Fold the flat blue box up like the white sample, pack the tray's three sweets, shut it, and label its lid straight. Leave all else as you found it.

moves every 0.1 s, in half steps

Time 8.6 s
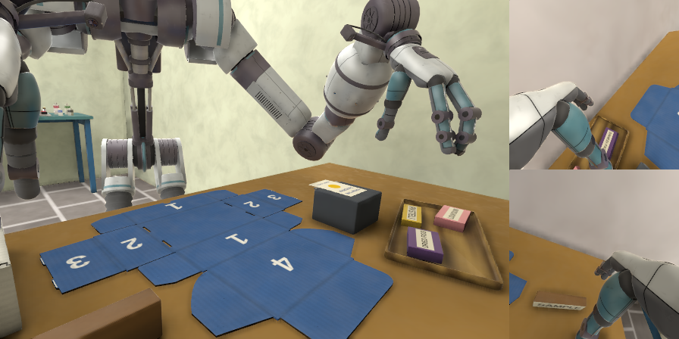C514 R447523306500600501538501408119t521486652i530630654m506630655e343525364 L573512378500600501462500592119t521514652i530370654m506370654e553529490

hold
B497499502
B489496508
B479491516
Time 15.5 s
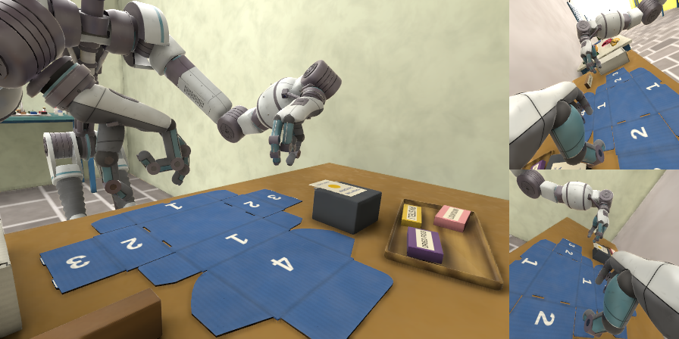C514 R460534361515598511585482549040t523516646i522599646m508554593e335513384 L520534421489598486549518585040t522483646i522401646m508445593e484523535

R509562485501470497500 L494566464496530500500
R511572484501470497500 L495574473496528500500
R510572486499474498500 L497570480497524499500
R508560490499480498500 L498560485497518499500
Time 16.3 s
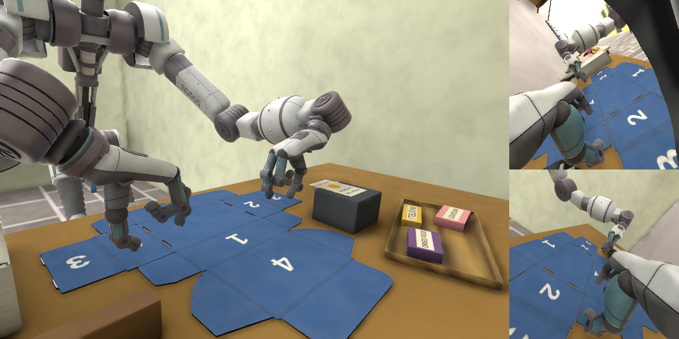C514 R463553357515598515569479570039t523517645i522599646m508554593e348513386 L519553414486598485569521569039t523483645i522401646m508445593e483521524

R500502500
L502500499
hold
R501500497
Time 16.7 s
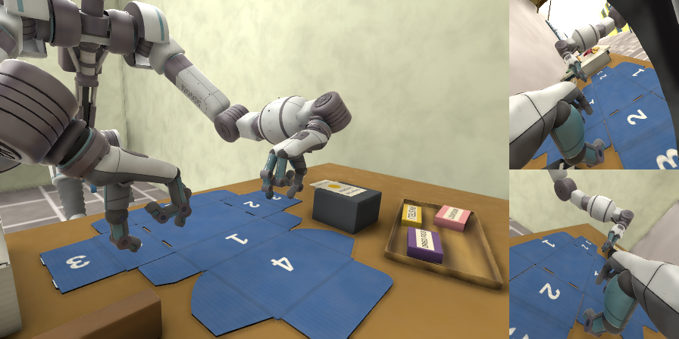C514 R463553357515598515569479569039t523517645i522599646m508554593e348513386 L519553414486598485569521569039t523483645i522401646m508445593e483521524

hold
R502500499
hold
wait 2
Le515488512
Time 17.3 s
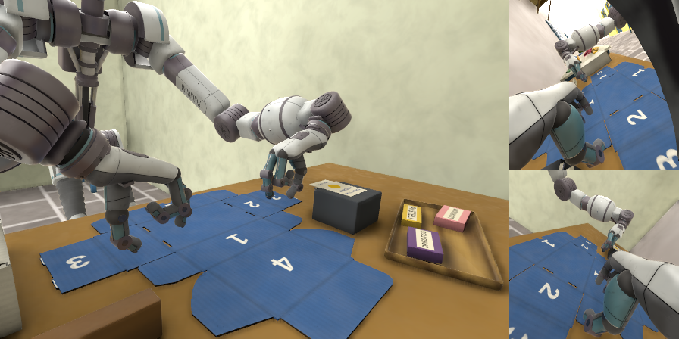C514 R463553357515598515569479569039t523517645i522599646m508554593e348513386 L519553413486598485569521569039t523483645i522401646m508445593e483521524

Le530474526
L503498501e540464534
Le539464532
Le537462529
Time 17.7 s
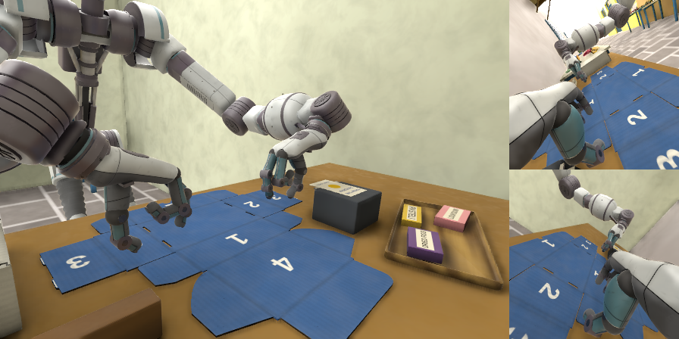C514 R463553357514598515569479569039t523517645i522599646m508554593e348513386 L519553413486598486569520569039t523483645i522401646m508445593e490515529

Le536460527
Le534458524
Le533458522
Le530458519
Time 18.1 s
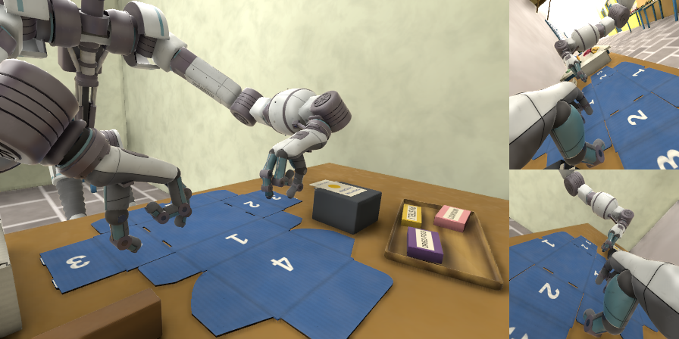C514 R463553357515598515569479569039t523517645i522599646m508554593e348513386 L519553413486598485569520569039t523483645i522401646m508445593e497507534

Le522468512
L501500502
hold
hold
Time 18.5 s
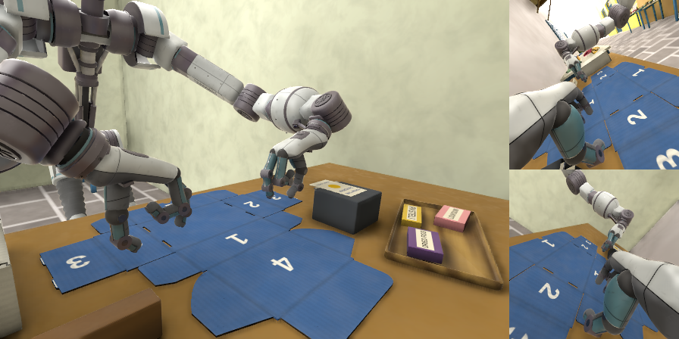C514 R463553357515598515569479569039t523517645i522599646m508554593e348513386 L519553414486598485569521569039t523483645i522401646m508445593e499502536

hold
R499502498 L500502500
R499518491 L501520497
R502536485500498500500 L502536496
R503540486 L502540496
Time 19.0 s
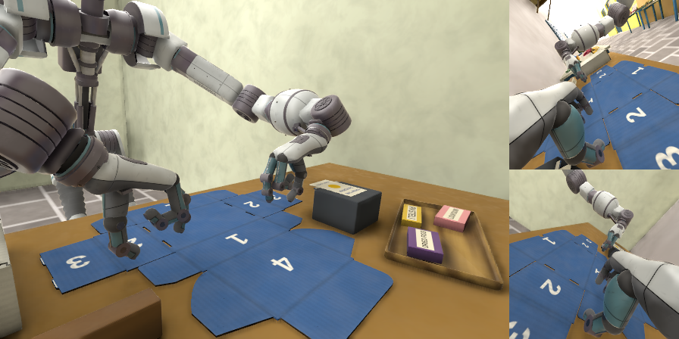C514 R463557355515598515569479570039t523517645i522599646m508554593e349513387 L519557413485598485569521569039t523483645i522401646m508445593e498504535

R502532492 L503528498
R501524497 L503520501
R498520501 L499518503
R498512501 L498512501
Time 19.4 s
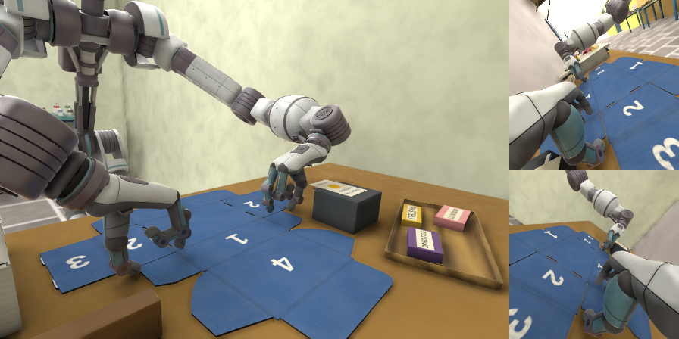C514 R463563354515598515568479570039t522517645i522599646m508554593e351514388 L519562413485598485569521569039t523483645i522401646m508445593e497506534

R500506500
hold
Rt500499501 Lt500501501
hold
R501504502 L498504497t499501501
R505504504 L496504493
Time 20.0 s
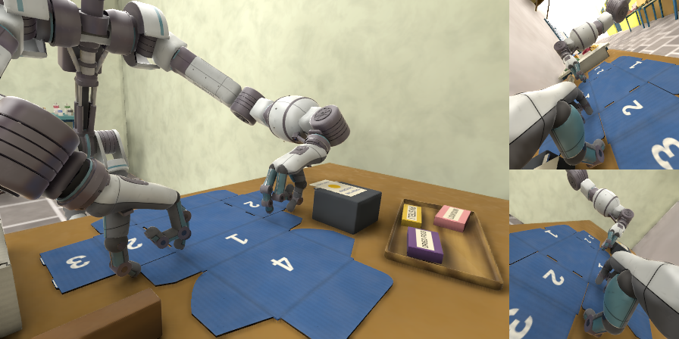C514 R463563355514598515568480570039t522517645i522599646m508554593e351514388 L519562413486598485569520569039t522483645i522401646m508445593e497506534

R506504506 L493504493
R510504508 L492504491
R510504508 L491504489
R511504510 L490504487
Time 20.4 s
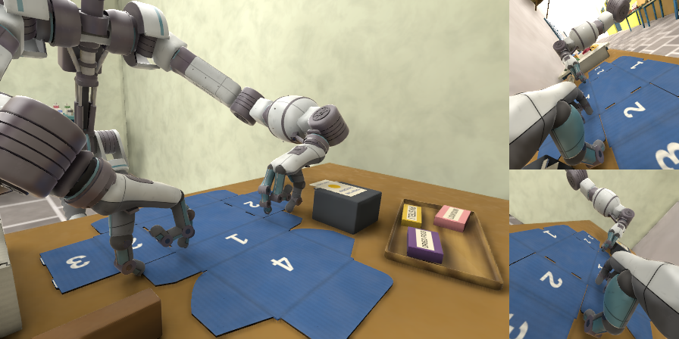C514 R465562356514598515568480570040t522516645i522599646m508554593e352514388 L518562412486598485569520570040t521484645i522401646m508445593e497506533

R508504509 L489504490
R508504509 L489504490
R509504511 L489504490
R502502499500500500500t500503499 L502502499500500500500t501497499
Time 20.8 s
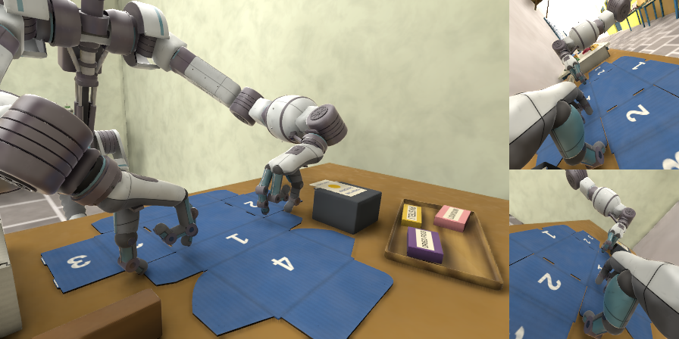C514 R466562357514598514569480570043t522513646i522599646m508554593e352514388 L516562410486598486569520570043t521487646i522401646m508445593e496506532

R499504498 L504504502
R499504498t500505498 Lt501495498
L497502499
hold
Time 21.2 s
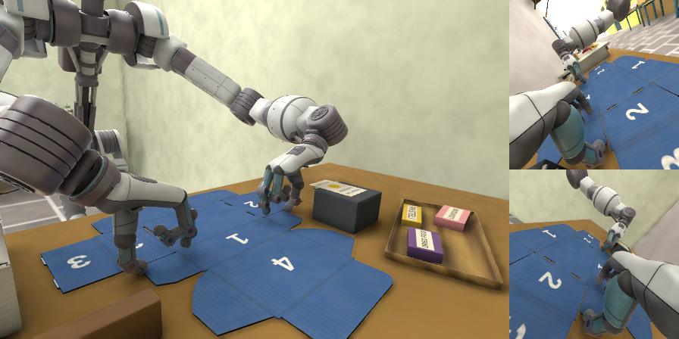C514 R465563356514598514569480570040t522516645i522599646m508554593e352514388 L517562411487598486569519570040t522484645i522401646m508445593e496506532

Lt500497499
Rt499503499 L496502498499500503500
R500504504503500498500 L496504498498500504500
R501504506503498498500t499504499 L494504499498500504500
R501504506503498498500
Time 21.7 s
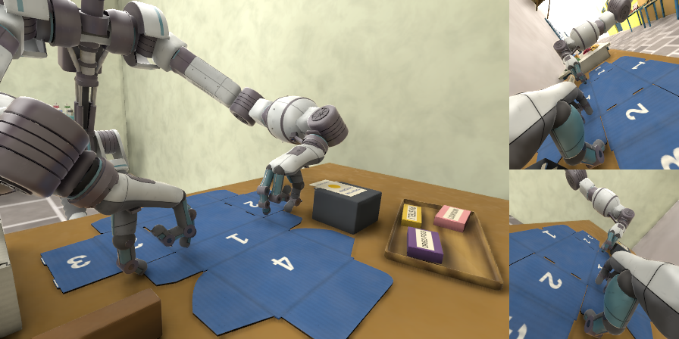C514 R465563356514598515568479570040t521516645i522599646m508554593e352514388 L517562411486598485568521570040t522484645i522401646m508445593e496506533

hold
R503506505t501504499
Lt501497499
hold
L495504496498502504500 B499501499
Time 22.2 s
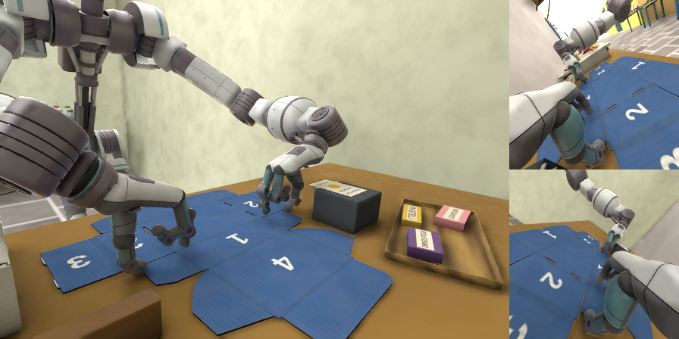C514 R465563356514598515568479570040t521517645i522599646m508554593e352514388 L517562411486598485569521570040t522484645i522401646m508445593e496506533

Rt502503499 Lt501496500 B498505497
B496511494
B494517490
Rt503503500 B492522487
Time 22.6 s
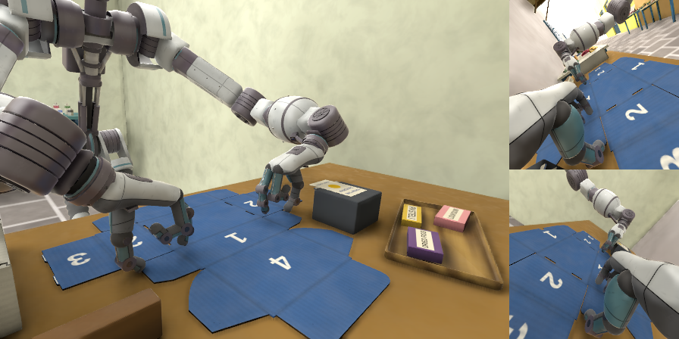C514 R463563358515598515570479569040t521517645i522599646m508554593e351514392 L517562412485598485570521568040t521484645i522401646m508445593e498506534

B490526484
Lt502496499 B489530482
Rt503504499 B488533480
L496506498 B487536478
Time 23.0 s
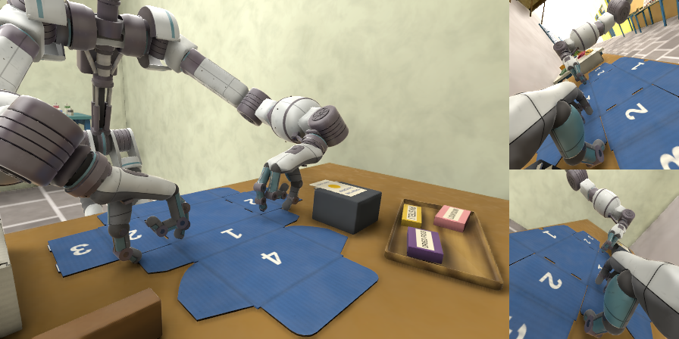C514 R460562365516598514573479565040t522516645i522599646m508554593e350514403 L516562416484598486574521564039t522483645i522401646m508445593e503506537

B486538477
B486539476
B486539476
B487538477
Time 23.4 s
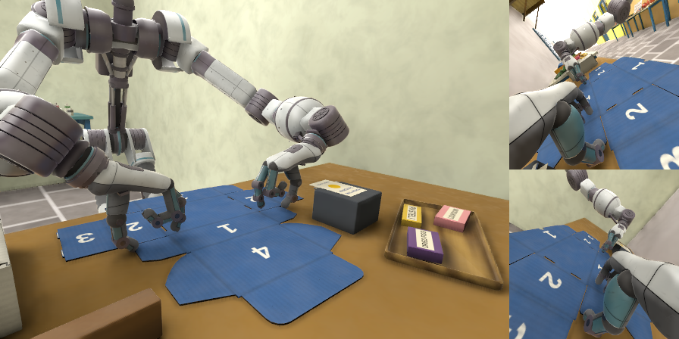C514 R456562373516598512577479560040t522516645i522599646m508554593e349514419 L515562420483598487578521559039t522483645i522401646m508445593e511506542

B487537478
Rt502505498 B488534479
B488531481
Rt501505498 B490528483
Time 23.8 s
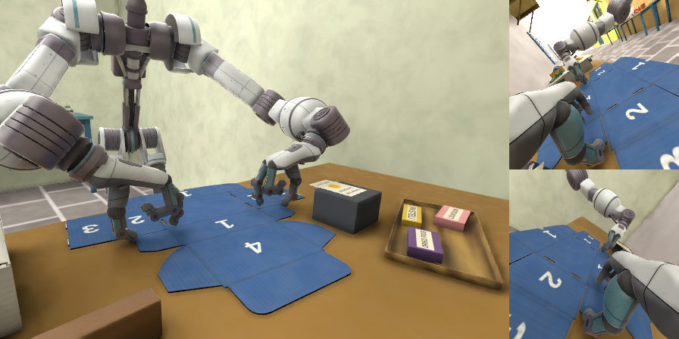C514 R453562380517598512581479555040t523517645i522599646m508554593e349514433 L515562424482598488581521554039t522483645i522401646m508445593e518506546

Lt501498498 B491524486
B493518489
B495513492
Rt500504499 B498508495
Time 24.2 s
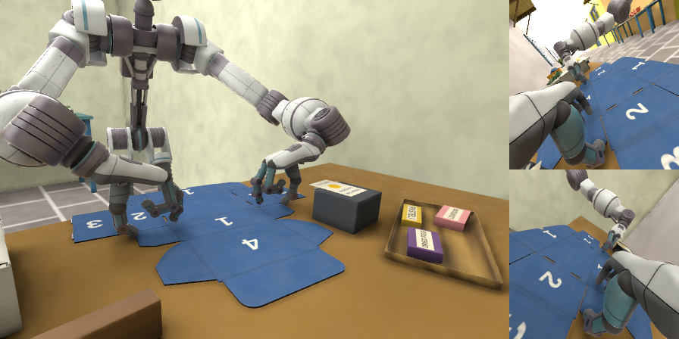C514 R452563384517598511582479553039t523517645i522599646m508554593e349514441 L515562426482598489583521552040t523484644i522401646m508445593e522506548

hold
Rt500504499 Lt500496500
hold
Rt499504499
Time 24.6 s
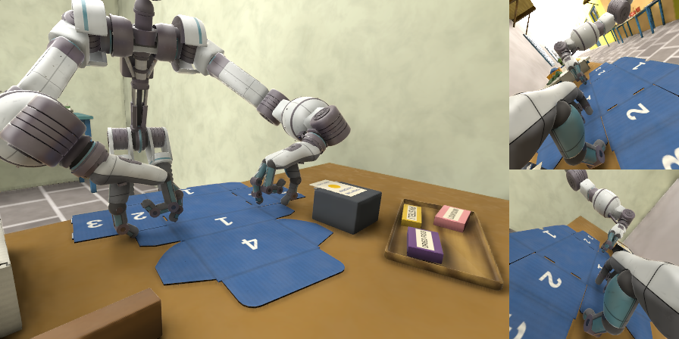C514 R452563384517598511582479553039t523517645i522599646m508554593e349514441 L515562425482598489583521552041t523484645i522401646m508445593e523506548

hold
Rt499504499 L495506496499500503500t499495499
hold
hold
R504506502t499504499 L496506498t498495498
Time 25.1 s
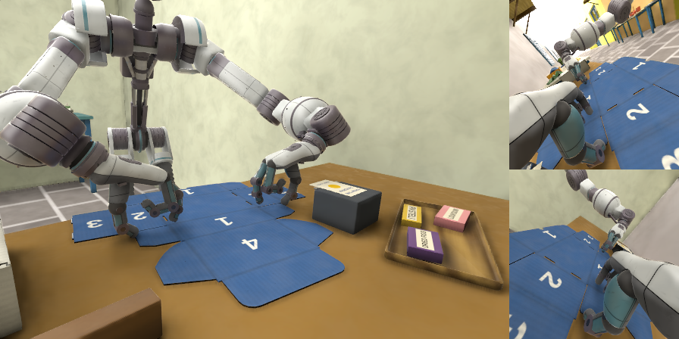C514 R452563384517598511583479553039t523517645i522599646m508554593e349515441 L515562425482598489583521552040t523484645i522401646m508445593e523506548

R500502500 L498504501498500501500
R492490498 L504492507
R477478498t499503499 L509478518
R452476502 L516474542t500499500
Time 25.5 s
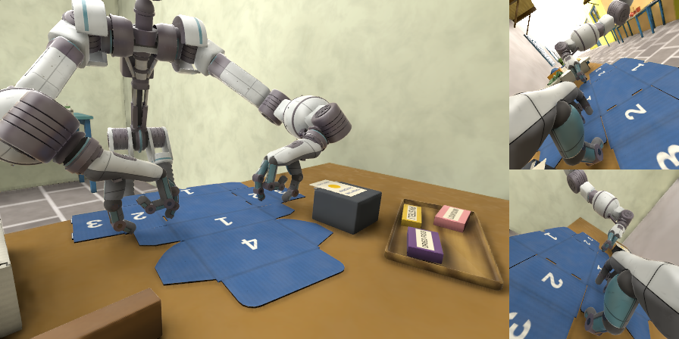C514 R449560384518598512582479553036t522520644i522599646m508554593e347515441 L517559428482598489583521552036t521479644i522401646m508445593e524506550

R431486510t500498501 L520484567t501503501
R418496515t501497501 L523494582t501504501
R413498516 L525498586
R411502515t500498500 L525502586e525496583
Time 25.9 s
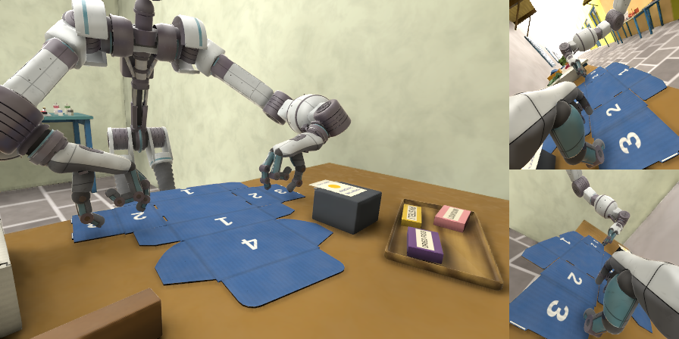C514 R432558387518598511582479553039t522518645i522599646m508554593e332518444 L521558444482598488583521552039t522483645i522401646m508445593e529507566

R412504514502500499500t500499500 L524504584
R421506513 L522504578
R432510511 L518510567
R460518508 L510520539
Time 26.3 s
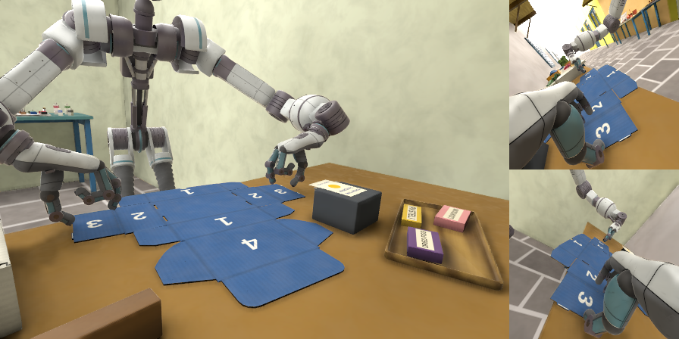C514 R416559390519598511582478552040t522517645i522599646m508554593e316520448 L525559460482598488583522552039t522483645i522401646m508445593e533506582

R486526504 L502528515
R503526501 L499524498
R504518500 L498518497
R503512501
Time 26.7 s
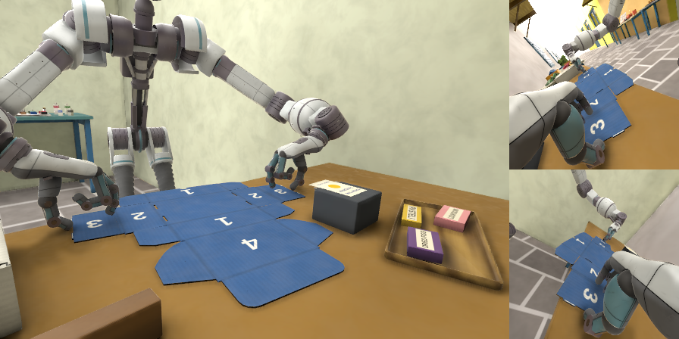C514 R416562390518598511582478552039t522517644i522599646m508554593e315520449 L525562460482598488583522552039t522483644i522401646m508445593e532507583

hold
R503512501 Lt500500501
Rt500499501
Lt500501501
R506512501 L495510496t500501501
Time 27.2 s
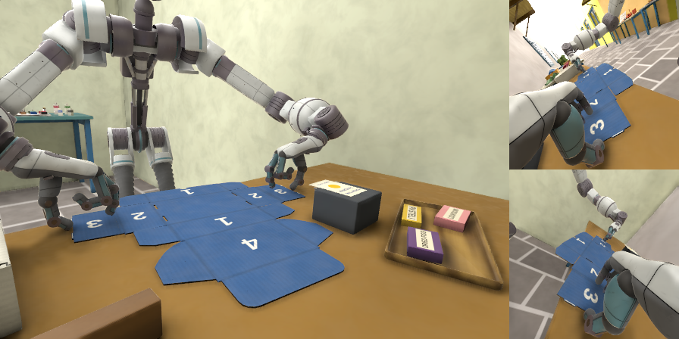C514 R416562390518598511582479553039t522517644i522599646m508554593e315520449 L525562460482598489583521552039t522483645i522401646m508445593e532507583

R508512502 L494510494
R510512505t500498501 L491510494
R513512506 L490510492
R514512508 L488510491
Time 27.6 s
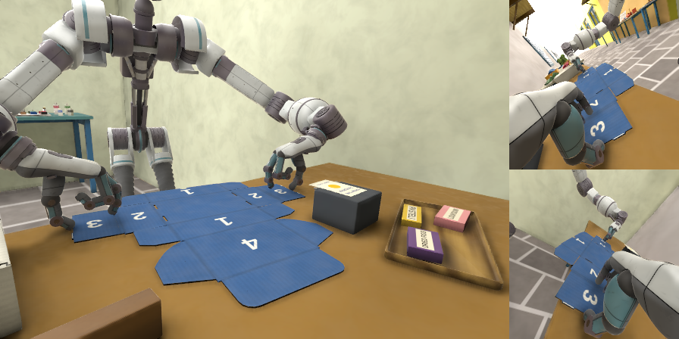C514 R417562390518598510583479553040t522516645i522599646m508554593e316521449 L524562459483598489583521552040t522483645i522401646m508445593e532507583

R514512508 L488510491
R512512509 L488510491
R515514509t500501501 L486512490
R501504497500500500500 L502504499500500500500t501498500
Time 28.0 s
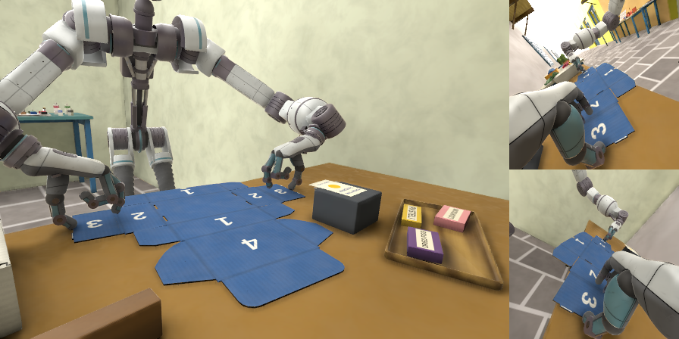C514 R418562391517598510583480553044t522513646i522599646m508554593e316521449 L523562459484598489583520552043t522487646i522401646m508445593e532507582

Rt500504500 L504504500
Rt500504499 Lt501497499
hold
Rt499502499
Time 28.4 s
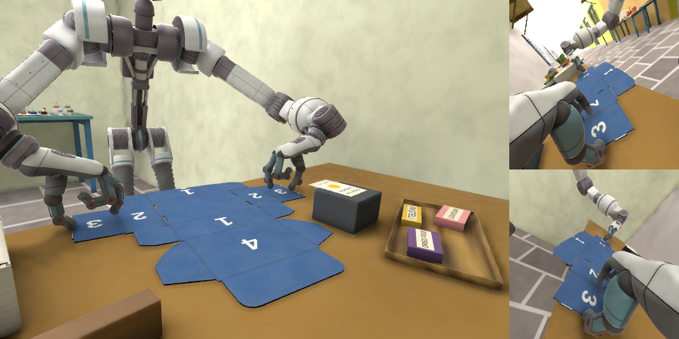C514 R418562391517598510583480552040t522516646i522599646m508554593e316521449 L524562459484598489583520552040t523484645i522401646m508445593e532507582

Rt499502499 Lt499498500
hold
R502504503503500498500 L496502500499500503500t499498499
Rt499502499 L496500500500502504500
R503498505 L493492497
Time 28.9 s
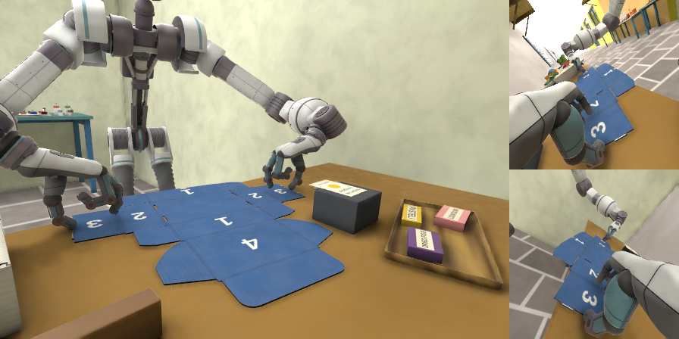C514 R418562391518598511583479552040t521516645i522599646m508554593e316521449 L524562459482598489583521552041t522484645i522401646m508445593e532507582

R506488506502498499500 L492482495
R508476505t500503499 L491472494t499497499
R510468505 L489464493t499496499
R514464510502500499500t500505498 L484460489t499495499
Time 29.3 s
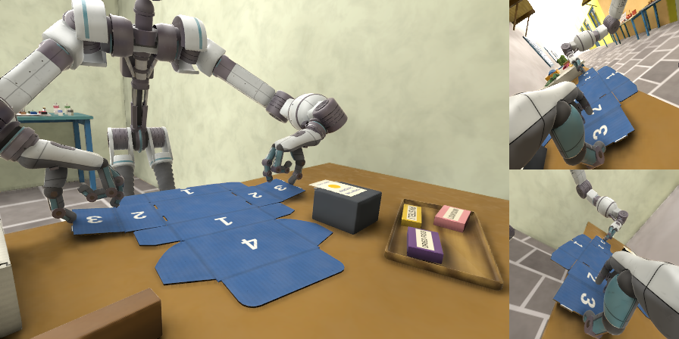C514 R418557391517598511583479552042t522514646i522599646m508554593e316520448 L523556458482598489583521552042t522486646i522401646m508445593e533506582

R519460512 L480460487
R524460516t500506498 L473462484t500493498
R530462519 L470464481
R535468523t500507498 L465470477
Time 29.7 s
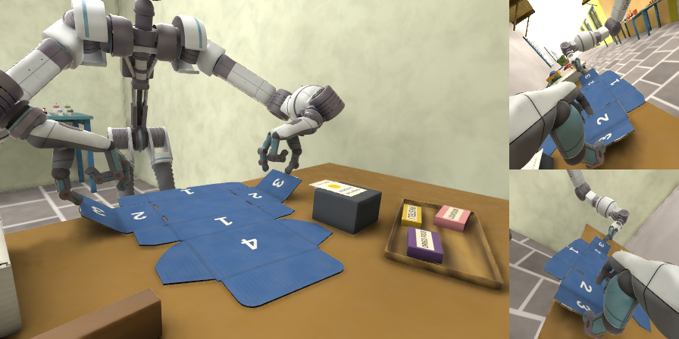C514 R422548394517598511583480552041t522515645i522599646m508554593e317518447 L519547456483598490583520552041t522485646i522401646m508445593e534504581

R539474525 L461476475t500492497e499496484
R542482526t500507498 L458484474
R545488527 L457490472
R543494528 L461494475t500499500
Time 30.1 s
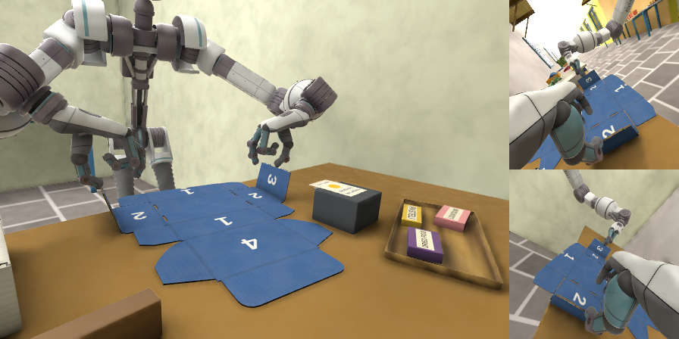C514 R429543398517598511583480552035t521522643i522599646m508554593e320518446 L511542451483598490583520552034t521478643i522401646m508445593e534503577

R538498524t501500500 L467498478t501501501
R523502514t501498501 L480500487t501502501
R508504505 L494502494t501503501
R488506491t501497502 L514506508t501503502
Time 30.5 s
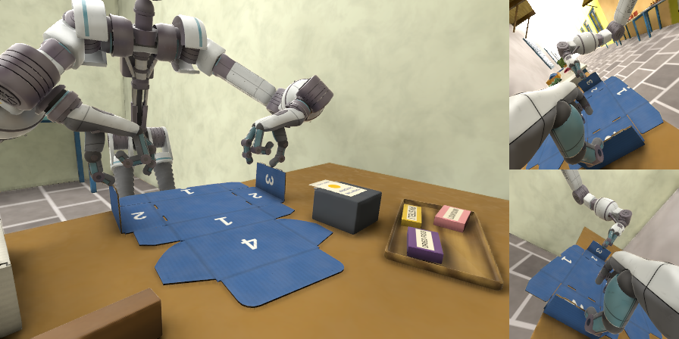C514 R433542401517598511583479553036t521521643i522599646m508554593e323519446 L508542449482598489583521552037t521480644i522401646m508445593e533504575

R472510482t501497502 L530508519t501503502
R460514473t501496502 L543512528t501503502
R457516468 L546514526
R473514460 L545512508
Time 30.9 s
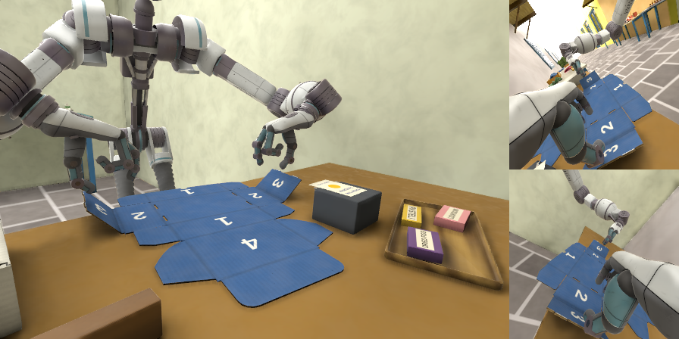C514 R425544395518598512582479552040t522516645i522599646m508554593e319518446 L517544454482598489583521552040t522484646i522401646m508445593e534503579

R499508456 L539508483
R536506452 L529508447t500500499e494494440
R565510448 L521510419e487492414
R579510449 L515512406e479492400
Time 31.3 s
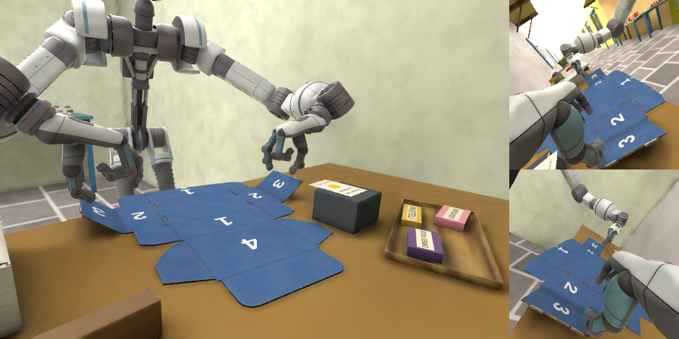C514 R433546385518597513582478552040t522516645i522599646m508554593e329515442 L522545442481598489583522552040t522484645i522401646m508445593e533502568

R577514453 L510516409e473492404
R568522462 L504524422
R560532475 L496532437
R548544487 L490546450
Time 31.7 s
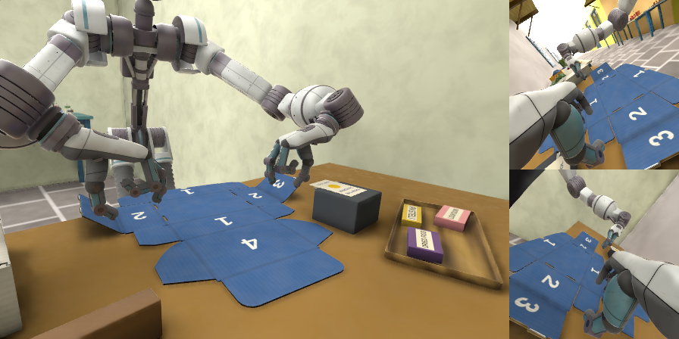C514 R447551378518597513582478552040t522516645i522599646m508554593e347510438 L522551427481598490583522551040t522484645i522401646m508445593e527502550

R542552495 L485554460
R533554501 L485554472
R524544504 L487544480
R514528503 L491530489
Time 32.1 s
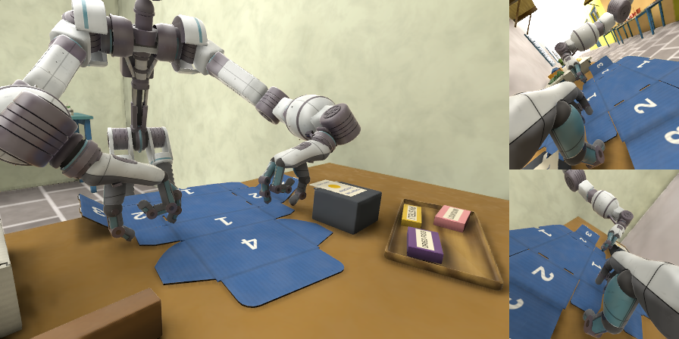C514 R453561378518598513582478552040t522516645i522599646m508554593e355511439 L520561421481598489583522552040t522484645i522401646m508445593e521504542

R507518503 L493518497
hold
Rt500501500
R501504502
hold
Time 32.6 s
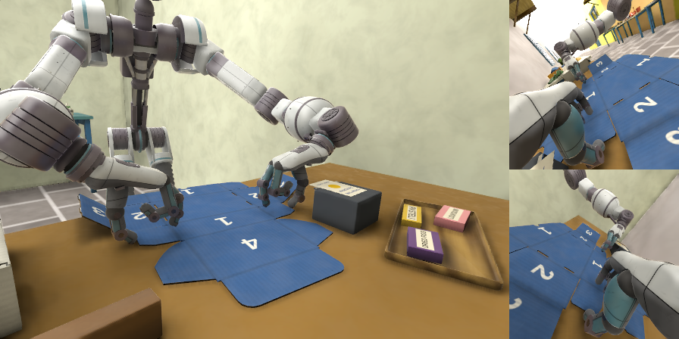C514 R454562379518598512582479552039t522517645i522599646m508554593e356511440 L519562421482598489583521552040t522483645i522401646m508445593e520505542

Lt500499501
R501504502 L499504498
R505504504 L495504496
R508504505t500500499 L491504494
R510504505 L490504492
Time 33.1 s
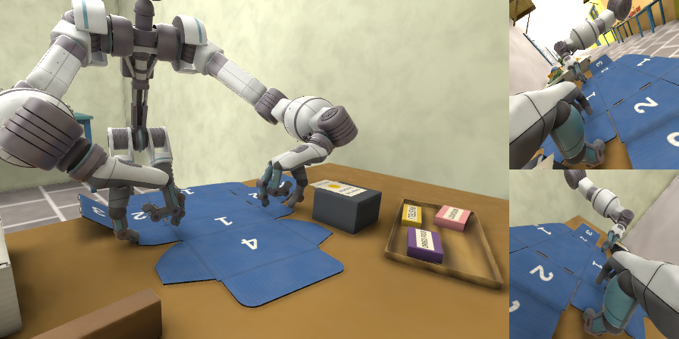C514 R454563379518598512582479552039t522517645i522599646m508554593e356511440 L519562421482598489583521552040t522483645i522401646m508445593e520505542

R510502505t500499500 L490504492
R509502506 L489504493
R511504507 L486506492
R511504507 L486506492
